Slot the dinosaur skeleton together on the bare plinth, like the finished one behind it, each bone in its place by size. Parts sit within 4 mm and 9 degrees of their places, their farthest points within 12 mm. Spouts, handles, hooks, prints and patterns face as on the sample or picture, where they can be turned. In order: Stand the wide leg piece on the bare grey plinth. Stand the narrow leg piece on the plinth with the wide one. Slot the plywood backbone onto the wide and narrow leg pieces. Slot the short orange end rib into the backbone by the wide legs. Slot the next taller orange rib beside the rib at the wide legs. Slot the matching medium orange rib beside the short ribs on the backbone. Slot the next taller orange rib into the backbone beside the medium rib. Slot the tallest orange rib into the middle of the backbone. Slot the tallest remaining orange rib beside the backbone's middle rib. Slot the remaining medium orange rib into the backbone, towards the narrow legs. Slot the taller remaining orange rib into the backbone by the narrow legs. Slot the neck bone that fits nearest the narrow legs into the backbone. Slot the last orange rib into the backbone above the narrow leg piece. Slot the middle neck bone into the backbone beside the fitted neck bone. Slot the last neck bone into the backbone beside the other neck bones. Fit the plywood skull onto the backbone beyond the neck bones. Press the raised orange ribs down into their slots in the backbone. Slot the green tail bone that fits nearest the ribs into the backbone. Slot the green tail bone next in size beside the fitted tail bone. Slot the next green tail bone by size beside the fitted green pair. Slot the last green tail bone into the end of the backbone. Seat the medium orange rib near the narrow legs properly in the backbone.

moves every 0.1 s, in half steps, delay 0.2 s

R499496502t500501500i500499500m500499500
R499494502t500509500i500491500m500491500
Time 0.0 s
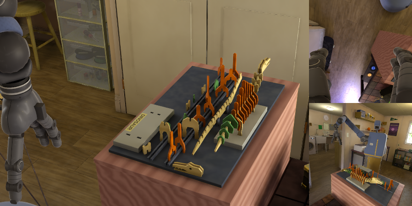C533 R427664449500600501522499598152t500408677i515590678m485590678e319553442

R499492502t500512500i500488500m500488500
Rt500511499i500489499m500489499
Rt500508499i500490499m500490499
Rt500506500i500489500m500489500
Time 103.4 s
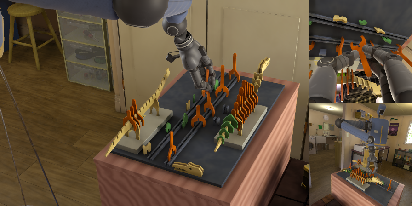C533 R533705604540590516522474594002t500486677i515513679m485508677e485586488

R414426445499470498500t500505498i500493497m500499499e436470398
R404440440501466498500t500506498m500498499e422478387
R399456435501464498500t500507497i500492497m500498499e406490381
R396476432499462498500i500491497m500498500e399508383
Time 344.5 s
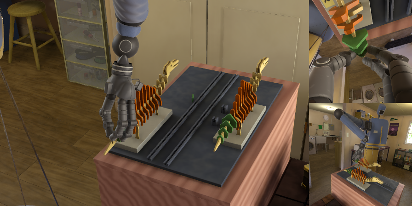C533 R460710540481592466565486425018t500479676i515524678m485516676e483563486

R499496502
hold
hold
hold
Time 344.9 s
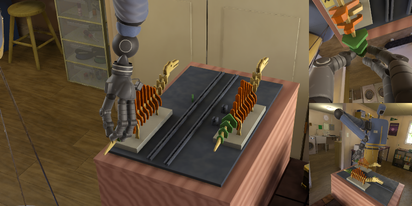C533 R460710540481592466565486425018t500479677i515524678m485516676e483563486

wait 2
R496496501t500505499i500491498
R496494501t500502499i500497499
Rt500499500i500501500m500501500
Rt500498500i500502500m500503500
Rt500497500i500503500m500504500
Rt500497500i500503500m500504500
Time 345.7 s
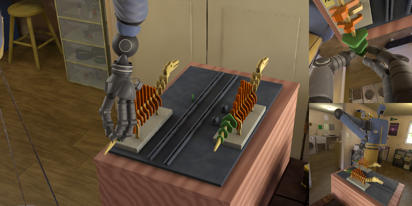C533 R460710540481592466565486425022t500477677i515525679m485517676e482563486

hold
Rt500498500i500499500m500504501
Rm500504501
Ri500498499m500504501
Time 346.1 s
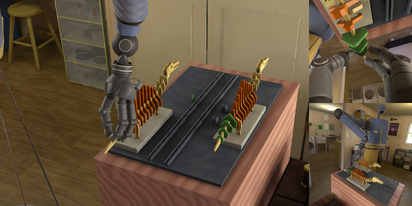C533 R459710540481592466565486425028t500474677i515528679m485521677e482563486

hold
Rm500502501
R499496502
R499488502
R499478502t500499500
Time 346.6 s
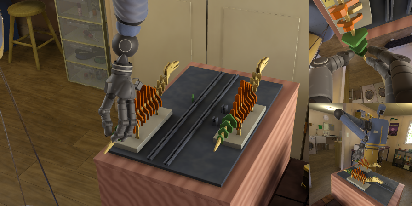C533 R460710540481592466565486425030t500473677i515526678m485525678e482563486

R503460510498504501500
R512442521498510501500
R529424537498518501500
R544412554497526503500e499446525
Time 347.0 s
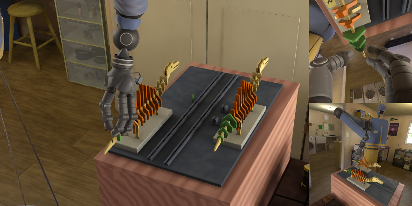C533 R461702543479592467562486423031t500472677i515526678m485526678e481558485

R563414576495536504500e511448545
R577428590495542504500e518464557
R583450597495546505500e524462578
R586466598496548507500e528472584
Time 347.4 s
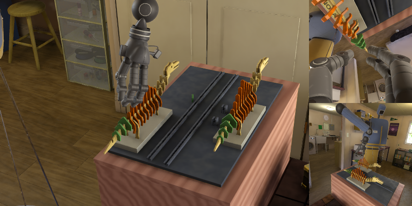C533 R474684558470591470541484410031t500472677i515526678m485526678e483547494

R586480598495548505500e530500579
R583494597497548505500e532528568
R585506597498550507500e532544564
R583516595500550506500e532554564
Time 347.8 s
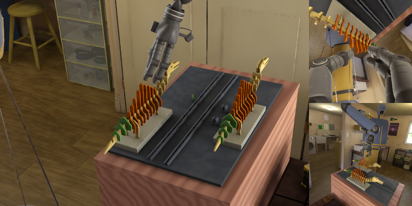C533 R493680580456588481506482402031t500472677i515526678m485526678e489545512

R583534595499548504500
R583552595499548504500
R571574584501542504500
R559588569501536502500
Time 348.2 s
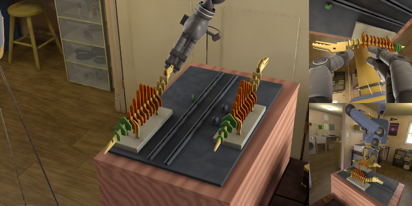C533 R512687602447585497471479406031t500472677i515526678m485526678e496559527

R543596548501526502500
R525592530502516499500
R511582516501510498500
R501566504
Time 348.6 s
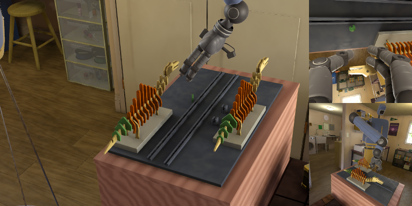C533 R523707614445583508454478414031t500472677i515526678m485526678e500577538

R496544499e500546506
R496526499
hold
R496500501
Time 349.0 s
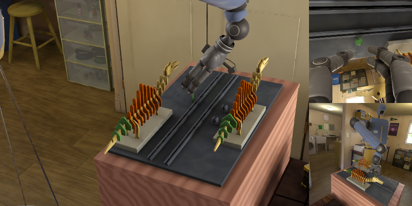C533 R523718615445583510452479415031t500472677i515526678m485526678e500586539

R496498501
hold
hold
R496500501
R497506503
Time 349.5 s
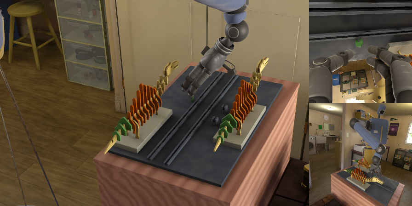C533 R523718615446583510452479415031t500472677i515526678m485526678e500586539

R499512502
R498518501
R496520501
R496520501
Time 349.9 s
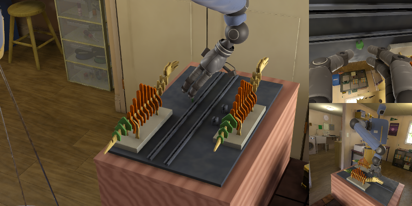C533 R523721615446583510452479415031t500472677i515526678m485526678e500588540

R498512501
R498506501
hold
hold
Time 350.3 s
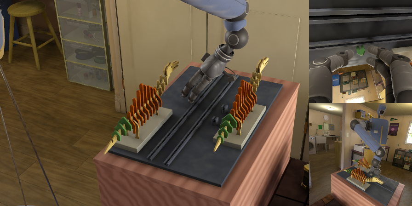C533 R523725615446583510452479415031t500472677i515526678m485526678e500591541

Rt500505500i500496500m500496500
Rt500512500i500489500m500488500
Ri500489500
Rt500503499i500498500m500497499
Rt500505497i500496498m500497498
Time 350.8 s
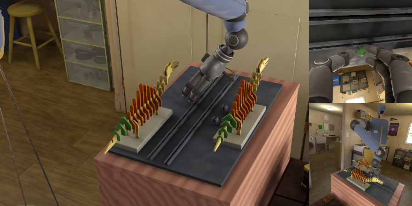C533 R523725615446583510452479415017t500480677i515520678m485519678e500591541

Rt500508496i500494497m500496498
Rt500506498m500496499
Rt500502500i500496499m500499500
Rt500500501m500502501
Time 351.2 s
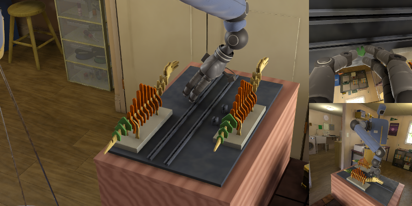C533 R523725615446583510452479415010t500484675i515519678m485514677e500591541

Rt500501500
Rt500503499m500501500
R497496503
R497490503
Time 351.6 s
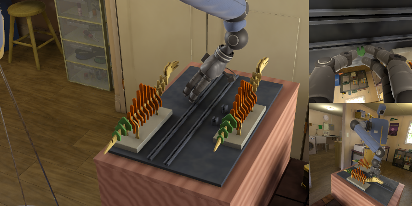C533 R523725615446583510452479415012t500482677i515519678m485514677e500591541

R496480501
R495464497500498500500
R492448492500496500500
R478430481500490500500
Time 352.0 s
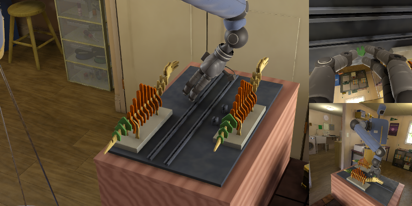C533 R523722615446583510452479415012t500482676i515519678m485514677e500588540

R466416466500484500500
R452406447500476500500i500495499m500499500
R437406432499468502500t500504499i500494498
R425406419499462502500t500505498i500493498m500498500
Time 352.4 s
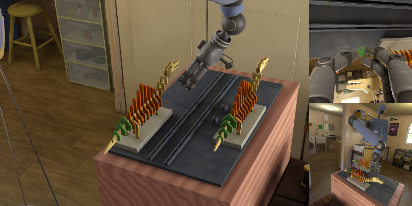C533 R518706609446584505460480410012t500482676i515519678m485514677e499574530

R417412411499458502500t500506498e479408462
R414428410497456503500i500492497m500498499e478418465
R414442410497456503500t500507498i500491497m500497499e478434465
R418462409497456503500m500498499
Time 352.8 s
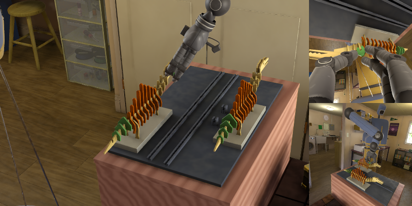C533 R502687590447584489487480403010t500483676i515519678m485512677e493555518

R418478409496456501500e479456469
R416490409496456501500i500490497m500499500e477440486
R414496410497456503500e479448485
R414502408499456502500e480472472
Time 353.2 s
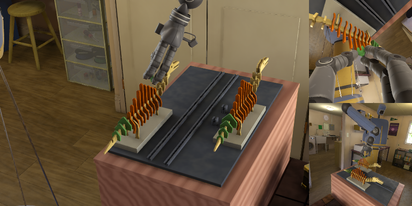C533 R485681569454584472519479404008t500484676i515519678m485510676e488542510

R416514409498458501500e484492465
R422530416498462501500e492510471
R434544429498466501500
R449560446498474501500
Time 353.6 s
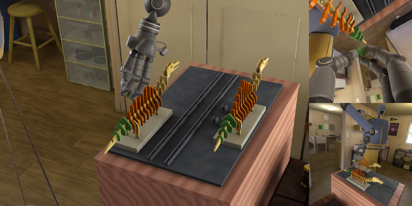C533 R467683548465584458549478415008t500484676i515519678m485510676e484539502

R463570463498482501500
R478566479498490501500e518566497
R490552493499496498500e513556494
R493534498t500505498i500491497m500501500e507538496
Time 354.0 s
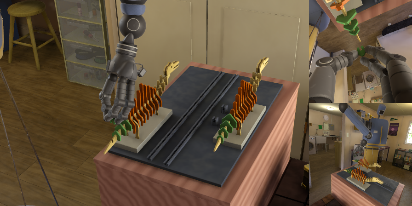C533 R458697536472583452563478425008t500484676i515519678m485510676e487550502

R496518501t500506498i500490497m500500499
R497506503t500505498m500501500
Rt500502499i500493497m500502501
Rt500501500i500493498m500503502
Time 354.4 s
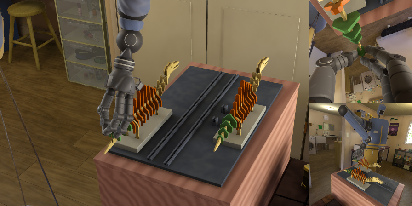C533 R457704536473583452563478426008t500484676i515519678m485510675e488555502

hold
R498500501t500503499i500494498
R498502501i500495498
R499506502
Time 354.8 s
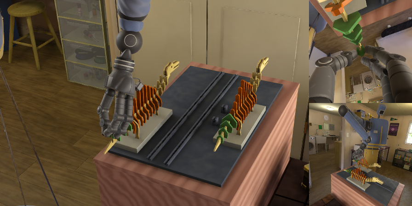C533 R457704536473583452563478426011t500482677i515518678m485512677e488555502

R499506502
R499508502
R499508502
R498506501
